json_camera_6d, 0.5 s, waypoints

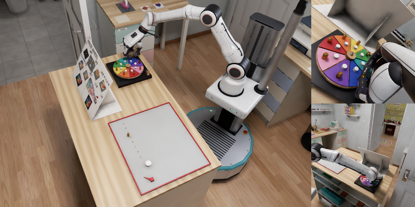R -164 -318 1865, -12 67 73, -87 29 -41, 0, tips 25 50 154, 26 78 157, 9 64 89, -14 61 80, -31 59 72. Base. Camera 1267, 5 -66 -75
{"arm": {"position": [-0.164, -0.318, 1.865], "rotation": [0.484, 0.682, -0.549, -0.867, 0.289, -0.405], "gripper": 0.000, "thumb": [0.025, 0.050, 0.154], "index": [0.026, 0.078, 0.157], "middle": [0.009, 0.064, 0.089], "ring": [-0.014, 0.061, 0.080], "little": [-0.031, 0.059, 0.072]}, "base": [0.000, 0.000, 0.000]}

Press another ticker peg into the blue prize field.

{"arm": {"position": [-0.165, -0.314, 1.870], "rotation": [0.484, 0.682, -0.548, -0.867, 0.289, -0.406], "gripper": 0.000, "thumb": [0.027, 0.062, 0.149], "index": [0.028, 0.067, 0.151], "middle": [0.009, 0.064, 0.089], "ring": [-0.014, 0.061, 0.080], "little": [-0.031, 0.059, 0.073]}, "base": [0.000, 0.000, 0.000]}
